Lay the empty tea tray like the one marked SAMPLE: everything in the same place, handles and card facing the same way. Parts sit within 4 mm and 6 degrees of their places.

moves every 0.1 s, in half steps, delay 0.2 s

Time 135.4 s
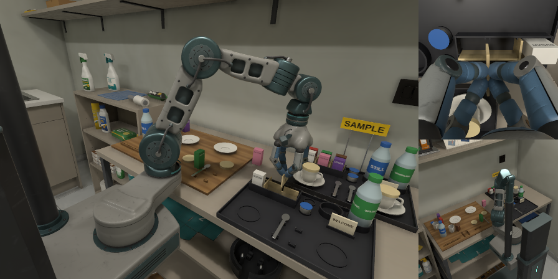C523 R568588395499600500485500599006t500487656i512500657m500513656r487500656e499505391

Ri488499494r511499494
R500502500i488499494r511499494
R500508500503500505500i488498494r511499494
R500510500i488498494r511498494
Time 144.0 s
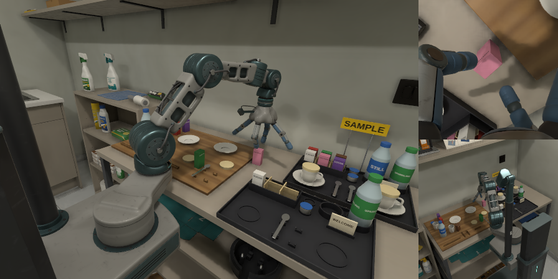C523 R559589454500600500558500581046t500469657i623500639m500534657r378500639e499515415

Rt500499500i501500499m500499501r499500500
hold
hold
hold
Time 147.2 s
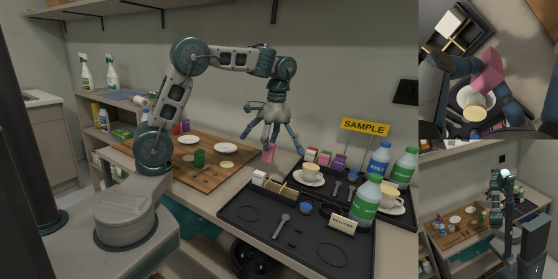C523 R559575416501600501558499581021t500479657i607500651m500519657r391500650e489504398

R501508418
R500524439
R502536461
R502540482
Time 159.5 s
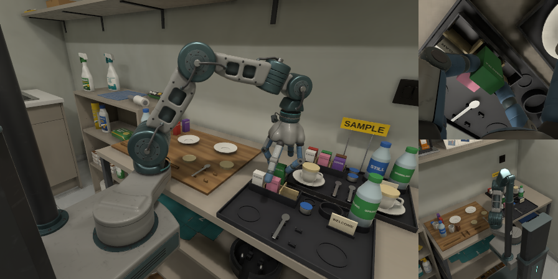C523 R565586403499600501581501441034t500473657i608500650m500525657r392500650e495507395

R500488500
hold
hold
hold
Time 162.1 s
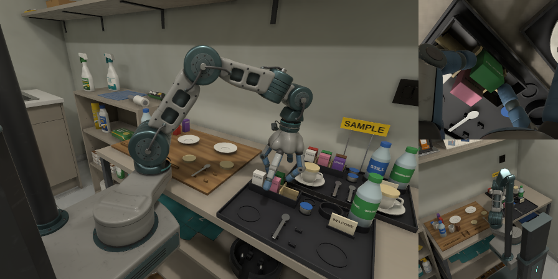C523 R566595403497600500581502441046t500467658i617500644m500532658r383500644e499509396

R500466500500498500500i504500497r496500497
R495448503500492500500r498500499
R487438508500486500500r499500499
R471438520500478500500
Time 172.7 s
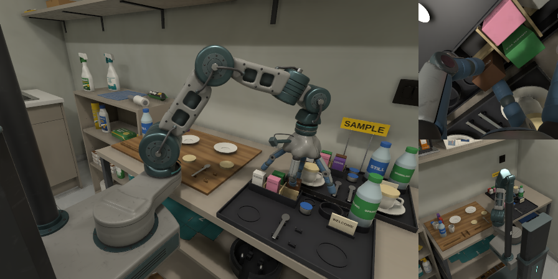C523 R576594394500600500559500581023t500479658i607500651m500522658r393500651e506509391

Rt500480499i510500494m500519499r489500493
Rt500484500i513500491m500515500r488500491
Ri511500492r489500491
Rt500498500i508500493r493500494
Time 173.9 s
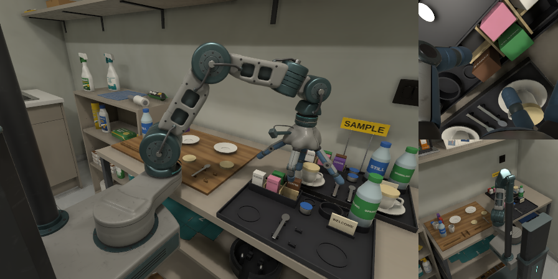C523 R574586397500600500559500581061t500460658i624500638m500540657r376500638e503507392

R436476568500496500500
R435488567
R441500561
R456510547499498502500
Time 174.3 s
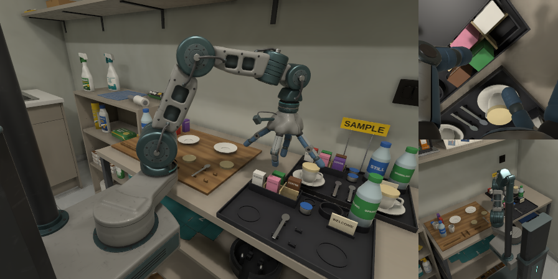C523 R561581410501600500557500582061t500460658i624500638m500540657r376500638e491504396

R474518529
R487518515
R494510505
hold
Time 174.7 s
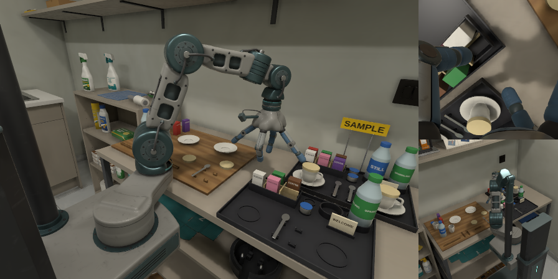C523 R554584417500600499556500583061t500460658i624500638m500540657r376500638e486503399

R500500500
hold
B498500502
B491500508
B481500517
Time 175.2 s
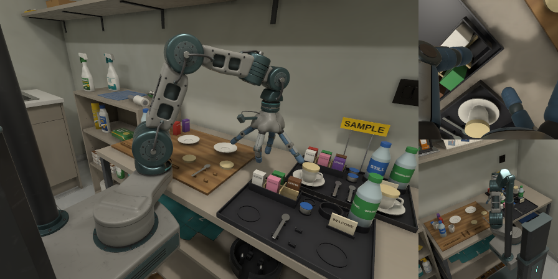C523 R554584417500600500556500583061t500460658i624500638m500540657r376500638e486503398

B471499527
B462499535
B454498541
R498498499 B447498546
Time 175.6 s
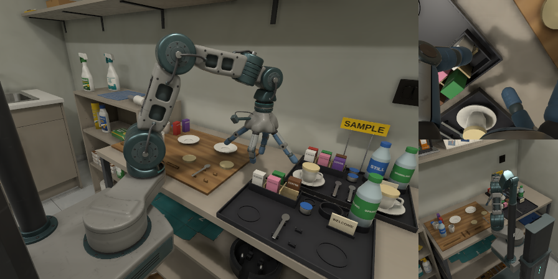C523 R544584416500600500551500586061t500460658i624500638m500540657r376500638e475503392

R498498499502498501500 B441497552
B437497555
R501500498 B434496558
B432496558
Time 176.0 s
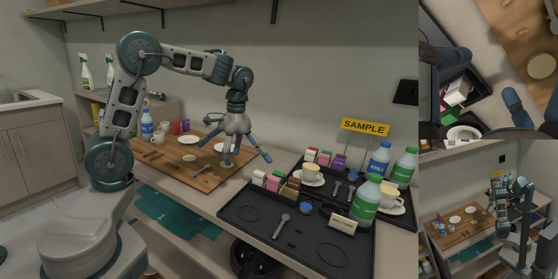C523 R518584410500600500537500593061t500460658i624500638m500540657r376500638e453503374

B432496558
B434496556
B437497555
B441497550
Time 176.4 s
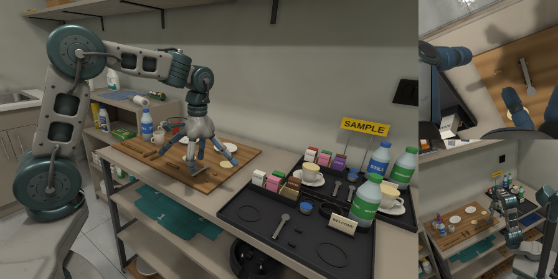C523 R489584396500600500520500598061t500460658i624500638m500540657r376500638e431503350

B447497545
B454498540
B463498531
B472499524
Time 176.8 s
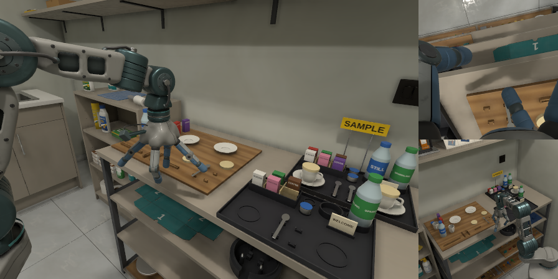C523 R466584381500600500504500600061t500460658i624500638m500540657r376500638e417503328

B481499516
R504502501 B490499507
B502499506
B515500513
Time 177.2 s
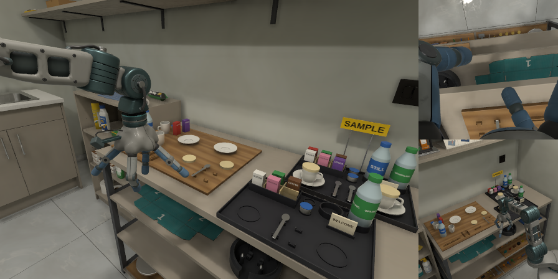C523 R457584373500600500498500600061t500460658i624500638m500540657r376500638e413503319

B527500526
R495500503 B538501539
Re491506501 B548502548
B556503554
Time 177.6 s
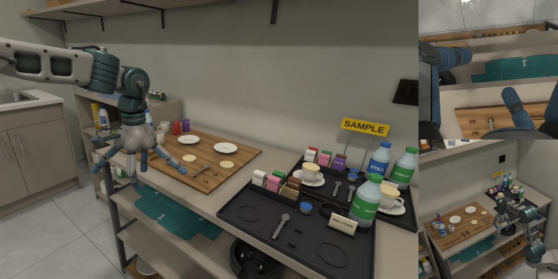C523 R453584383499600500494500600061t500460658i624500638m500540657r376500638e409503330

R497502503 B562503556
B564504557
B563504557
B560504554
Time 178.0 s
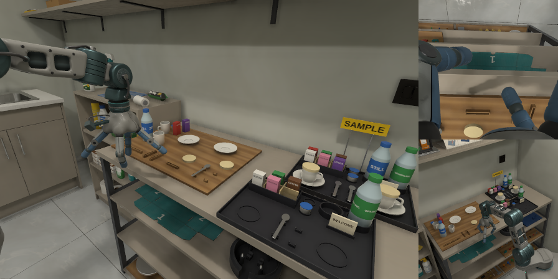C523 R430584413499600500479500598061t500460658i624500638m500540657r376500638e394504354

B555503547
B547503539
B536502530
R503498497 B524501520
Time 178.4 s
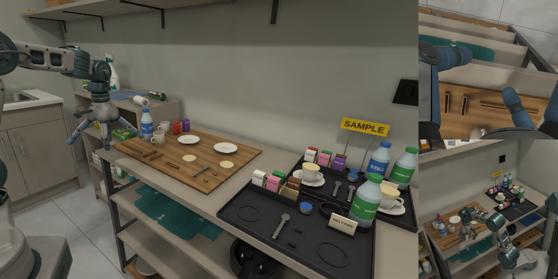C523 R403584439500600500463500593061t500460658i624500638m500540657r376500638e377504375

B512501508
B504501498
B504501488
B508501478
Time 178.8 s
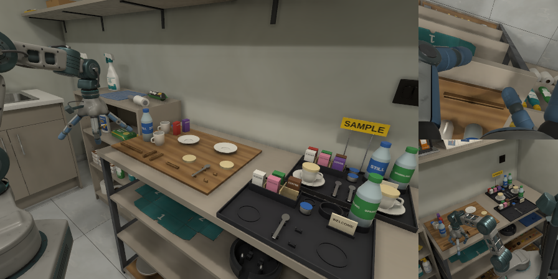C523 R393584447500600500459500591061t500460658i624500638m500540657r376500638e373504380

R501502503500502500500 B512501469
B515500459
B519500450
R503500503 B522500442
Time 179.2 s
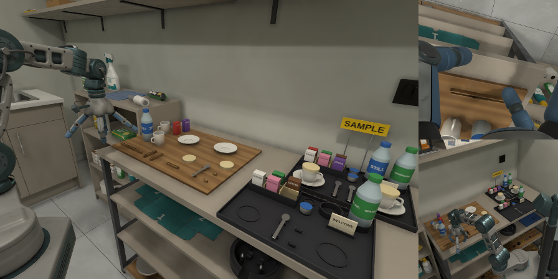C523 R401584451500600500466500594061t500460658i624500638m500540657r376500638e377504387

B524499435
B527499427
R503500499 B529498423
B531498419
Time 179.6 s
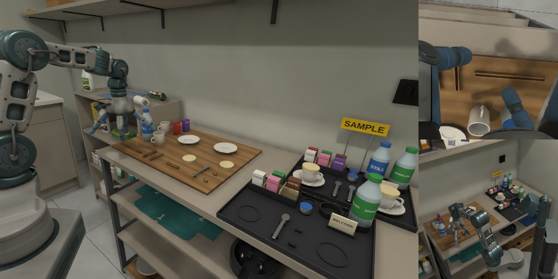C523 R422584459500600500482500598061t500460658i624500638m500540657r376500638e388504400

B531498416
B532497415
B532497414
B532497416
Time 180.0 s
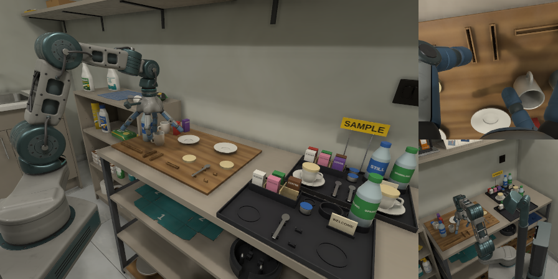C523 R452584463500600500505500600061t500460658i624500638m500540657r376500638e405504414

B531497420
B530497424
B528498430
B526498436
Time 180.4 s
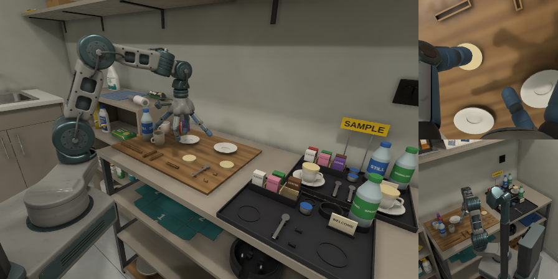C523 R484584459500600500530500595061t500460658i624500638m500540657r376500638e426504423

B523498442
B520498450
R498500499 B516499460
B513499470
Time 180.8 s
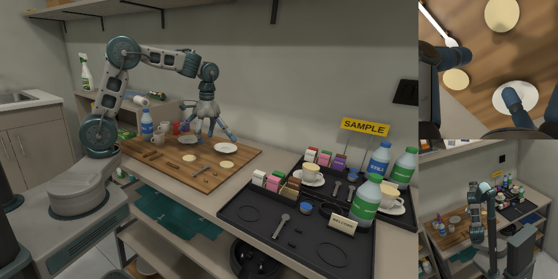C523 R507584451500600500548500588061t500460658i624500638m500540657r376500638e442504426

R497498501 B509499478
B506499487
R497500501
hold
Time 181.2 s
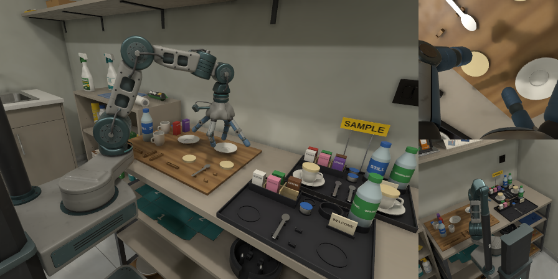C523 R517584446500600500555500583061t500460658i624500638m500540657r376500638e449504427

hold
hold
R494492511t500501500m500499500 B500500500
R485484522500498500500
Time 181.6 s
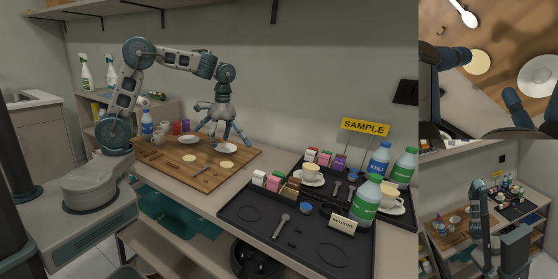C523 R517584446500600500555500583061t500460658i624500638m500540657r376500638e449504428

R473482538
R463486551500498500500
R453488569500498500500
R445490581500496500500
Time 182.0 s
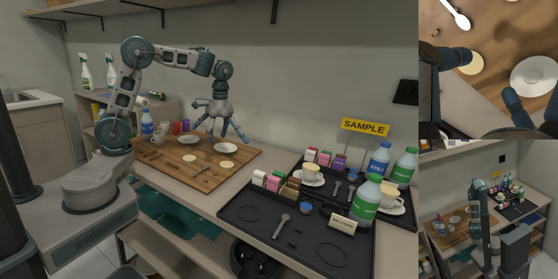C523 R513581452500600500554500584060t500461658i624500638m500539657r376500638e445503429

R441492586
R439496586500498500500
R439498588500498500500
R439498588500496500500
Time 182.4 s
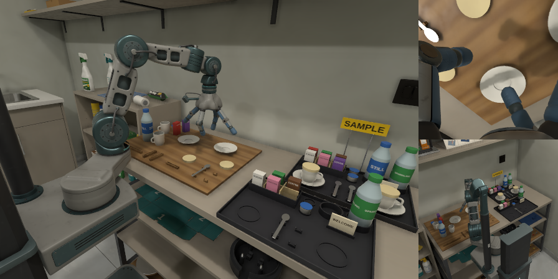C523 R501579469500600500553500585060t500461658i624500638m500539657r376500638e439503434

R441500588
R441502588502496501500
R441502588
R439504588502496501500
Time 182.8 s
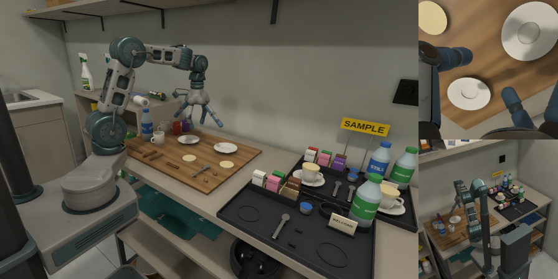C523 R488579488500600499551500586060t500461658i624500638m500539657r376500638e435505441

R441506586e486522546
R441506586
R439510586500496500500
R444512583
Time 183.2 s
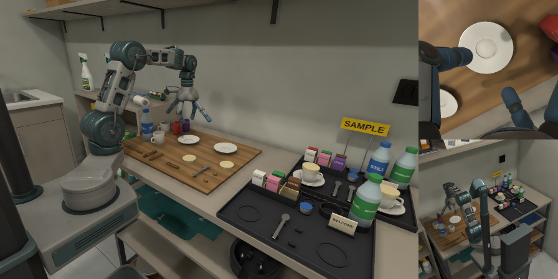C523 R475580506500600500549500587059t500461658i624500638m500539657r376500638e432509450

R452514571
R460514559502498501500
R472516542
R483518526502498501500
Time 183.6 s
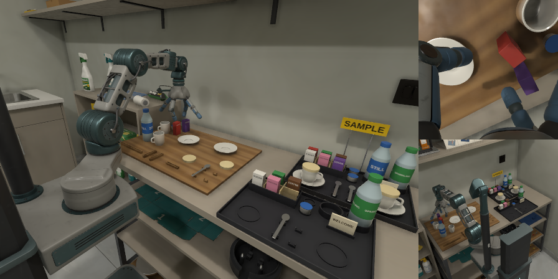C523 R464583523500600499548501588059t500461658i624500638m500539657r376500638e431515460

R492512512
hold
hold
hold
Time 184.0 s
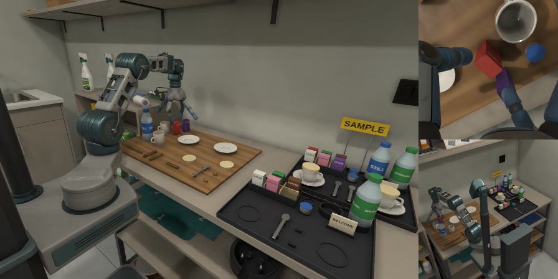C523 R460586528500600500547500588059t500461658i624500638m500539657r376500638e430517463

hold
R500508500t500505500m500495500
R500516500500502500500
R500524500t500505500
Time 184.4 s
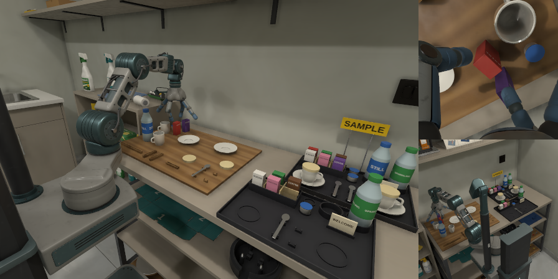C523 R460586528500600500547500588059t500461658i624500638m500539657r376500638e430517462

R501526498t500505500m500495500
R502522501t500505500
R500516500t500505500m500496500
R500510500t500505500m500496500
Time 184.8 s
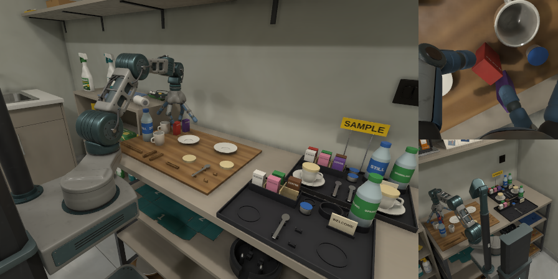C523 R460591528500600500547500588046t500468658i624500638m500533657r376500638e430517463

Rt500505500m500496500
Rt500505500m500496500
Rt500503500m500495500
Rt500503498i499500501m500496498
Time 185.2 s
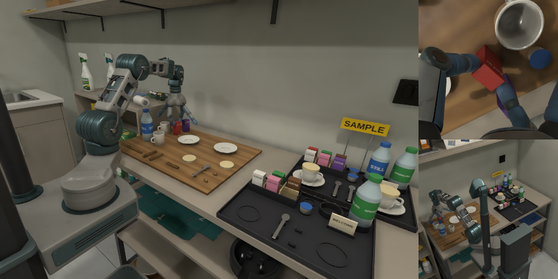C523 R460592528500600500547500588036t500474658i624500638m500529657r376500638e430518463

Rt500504498i496500504m500494497r503500503
Ri494500505r506500505
R500498500t500505499i493500506m500492498r507500506
R500494500i493500505m500493498r506500505
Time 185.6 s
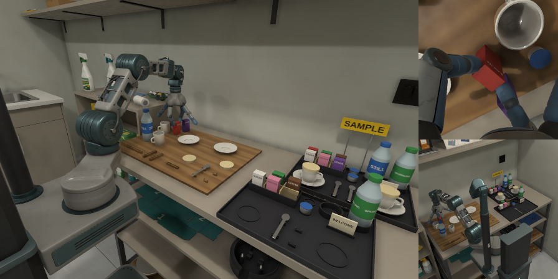C523 R460592528500600500547500588034t500475657i621500641m500528657r379500641e430518463

R501482498i493500505r506500505
R506472495500496500500i493500505
R519462485500488500500i494500504r502500502
R538458474500482500500i495500503r499500499
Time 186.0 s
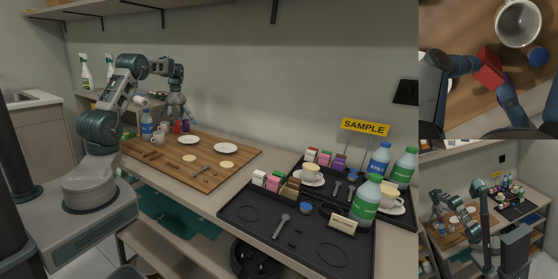C523 R461589528500600500546500589034t500475658i612500647m500528657r386500647e431517462

R558458457500476500500
R570464445500472500500
R579472437500472500500
R582476434500472500500e531488468
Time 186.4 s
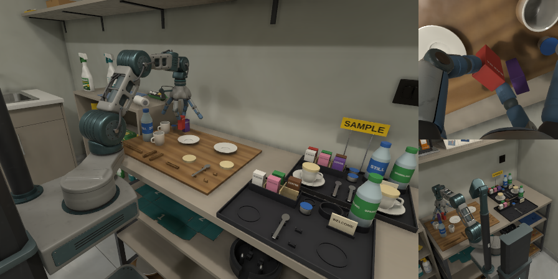C523 R472581520500600500531500595034t500475658i607500650m500528657r385500646e435513457

R581480429498472499500
R579482429498474499500
R580486427500474500500
R579488424500474500500
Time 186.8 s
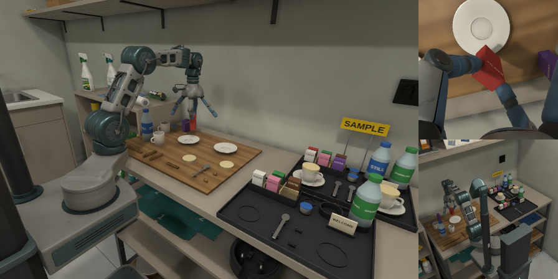C523 R489576505500600500511500599034t500475658i607500650m500528657r385500646e442510450

R575490421498474499500
R573492420498474499500
R572494420500474500500
R570494417500474500500
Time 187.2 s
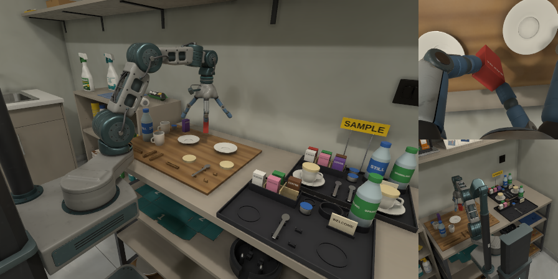C523 R505574488500600500491500600034t500475658i607500650m500528657r385500646e450508442

R569496415498474499500
R567496414498474499500e534500473
R565498414500474500500e534502473
R563500413500474500500
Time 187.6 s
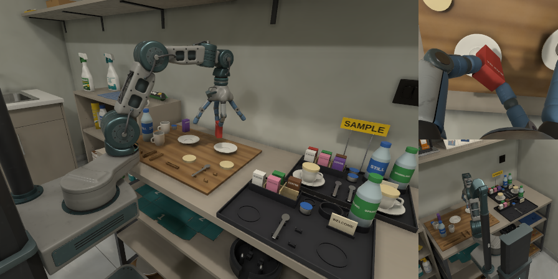C523 R520573470500600500472500596034t500475658i607500650m500528657r385500646e457507435

R562500411500474500500
R560502410498474499500
R557504407498474499500
R554504408500474500500
